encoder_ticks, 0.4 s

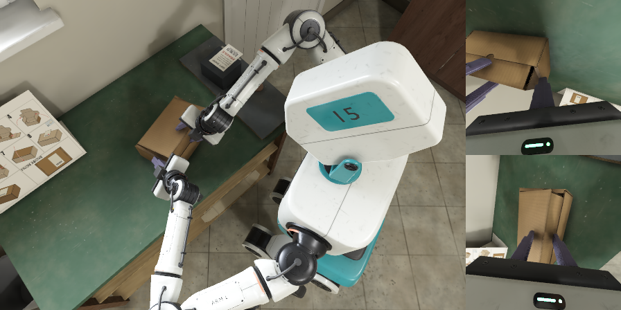R joints 129 0 -123 97 94 -56 4, 524 26 120, 53 0 -85, -85 0 -53, 50. L joints 87 57 -92 124 44 -55 90, 557 155 97, 72 -27 -64, 1 92 -38, 0. Torso joints 206. Base. Camera 150 358 1052, 20 -34 -92, -86 -51 1
3516,2052,647,3156,3112,1408,2093,50,3034,2701,1000,3454,2543,1422,3077,0,206,0,0,2048

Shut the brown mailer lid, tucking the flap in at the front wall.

3489,2053,651,3154,3134,1402,2083,75,3032,2695,994,3449,2550,1418,3072,0,206,0,0,2048
